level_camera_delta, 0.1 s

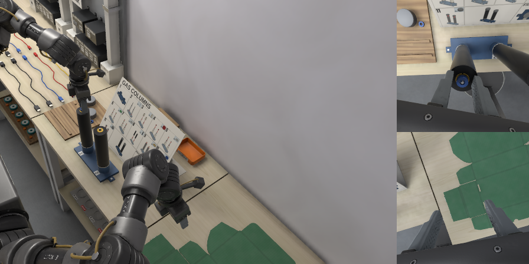R 54 923 553, 21 97 15, 59 0 -81, 70. L -324 988 1038, 0 100 0, 43 0 -90, 31. Camera 1255, 9 72 69, 99 -13 0

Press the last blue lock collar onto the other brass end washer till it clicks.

R500500500 L499483504500498500500
